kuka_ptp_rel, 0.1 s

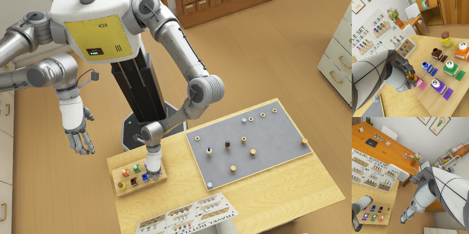R joints 99 42 -65 104 -109 94 -98, 562 11 548, 0 0 -100, 100 0 0, 104, tips 9 -10 133, 25 112 135, 7 113 135, -11 113 131. L joints 71 41 -126 107 4 -55 129, 555 132 89, 0 0 -100, -99 11 0, 17, tips 16 -33 134, 26 -67 136, 7 -66 135, -11 -47 60. Torso joints 878. Base. Camera 951 365 1253, -51 -9 -86, 5 99 -13

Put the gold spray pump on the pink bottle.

L: PTP_REL {A1 -0.35, A2 1.63, A3 0.70, A4 -3.75, A5 -8.02, A6 11.15, A7 -3.60}
L: GRIP(1.5)
